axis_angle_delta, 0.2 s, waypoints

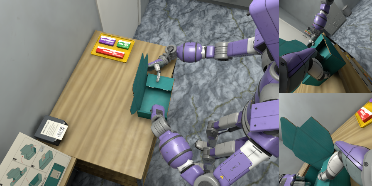R 527 -79 936, -18 98 -7, 98 17 -8, 62, tips 14 8 125, 21 85 126, 4 86 126, -13 85 121. L 449 110 897, 29 -7 -95, -9 99 -10, 6, tips 15 -33 125, 24 -53 125, 6 -54 124, -10 -43 54. Base. Camera 379 555 1994, 15 -45 -88, -96 -29 -2

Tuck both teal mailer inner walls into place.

right position: -0.1 0.1 -1.0; rotation: 0.43 -0.62 -0.65 0.5; gripper: 5.3; thumb: -0.2 0.6 0.0; index: 0.0 -0.7 0.0; middle: 0.0 -0.5 0.0; ring: 0.0 -0.5 0.0
left position: -0.2 0.5 -2.4; rotation: 0.11 0.99 0.11 2.4; gripper: 0.0; thumb: 0.1 -1.0 -0.3; index: -0.1 0.3 -0.1; middle: 0.0 0.3 -0.1; ring: 0.0 0.0 0.2
base: 0.0 0.0 0.0
